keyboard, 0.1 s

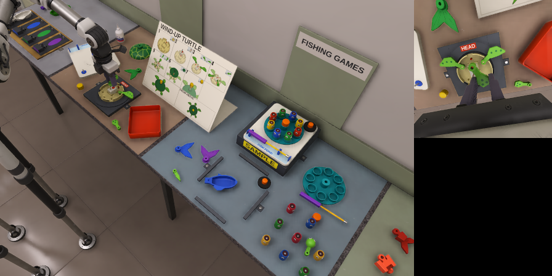R -394 933 972, 0 100 1, 74 1 -67, 25. Base. Camera 1036, 1 81 59, 100 -1 0

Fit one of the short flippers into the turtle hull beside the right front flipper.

> a2 f8 s14 q7 x9
